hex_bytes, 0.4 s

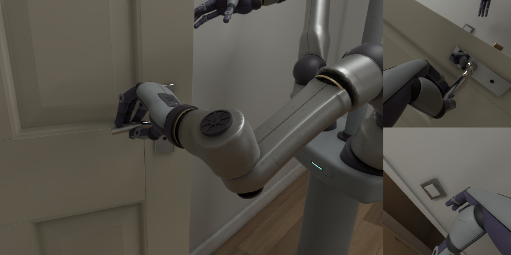R 57 118 1170, -58 44 -69, -76 1 65, 106, tips 16 -12 136, 28 115 137, 6 116 138, -18 116 134. L -102 261 639, -62 63 47, 24 72 -65, 6, tips 18 -38 137, 23 -59 138, 6 -63 138, -12 -57 133. Camera 1282, 1 38 93, 100 -2 0

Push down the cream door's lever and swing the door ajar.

8008008008008008000008008008008008008008008008008008008008038027CC800800800E0A7F883E8078037C88078007CB8047FE7C9800
